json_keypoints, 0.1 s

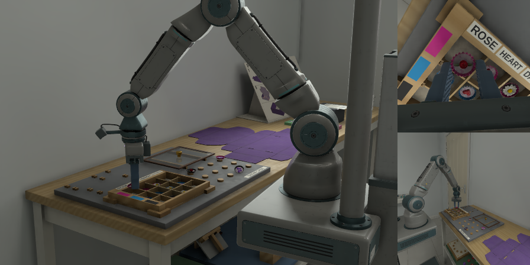R 522 128 869, 0 0 -100, 61 -79 0, 31. Base. Camera -314 1274 1374, 47 -85 -25, -87 -48 0
{"arm": {"points": [522.2, 129.1, 988.8, 506.3, 148.4, 868.7, 537.4, 108.5, 868.8]}, "base": [0.0, 0.0, 0.000]}

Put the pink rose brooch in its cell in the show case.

{"arm": {"points": [521.1, 127.3, 978.7, 505.4, 146.3, 858.6, 535.8, 107.2, 858.7]}}
